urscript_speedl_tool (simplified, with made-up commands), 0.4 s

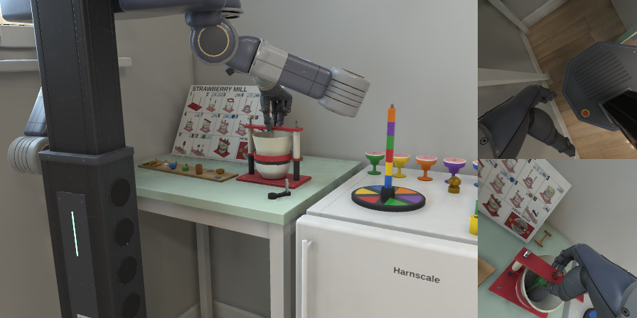R 96 198 1283, 1 100 1, 53 -1 85, 28, tips 16 24 125, 24 68 126, 6 68 126, -11 43 56, -22 42 51. L -412 640 1164, -23 74 -63, -26 -67 -70, 96, tips 15 12 123, 21 -106 124, 4 -106 125, -13 -107 122, -28 -104 102. Base. Camera 1218, -1 23 97, 100 3 0

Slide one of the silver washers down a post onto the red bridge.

right: speedl(in_tool([0.000, 0.000, 0.000, 0.00, 0.00, 0.00]), a=5)
right: rq_move(133)
right: set_thumb([0.000, -0.020, 0.000])
right: set_index([0.000, 0.017, 0.000])
right: set_middle([0.000, 0.021, 0.000])
right: set_ring([0.002, -0.007, 0.012])
right: set_little([0.001, -0.004, 0.011])
left: speedl(in_tool([0.000, 0.000, 0.000, 0.00, 0.00, 0.00]), a=5)
left: rq_move(0)
left: set_thumb([0.000, 0.000, 0.000])
left: set_index([0.000, 0.000, 0.000])
left: set_middle([0.000, 0.000, 0.000])
left: set_ring([0.000, 0.000, 0.000])
left: set_little([0.000, 0.000, 0.000])
set_base([0.000, 0.000, 0.000])
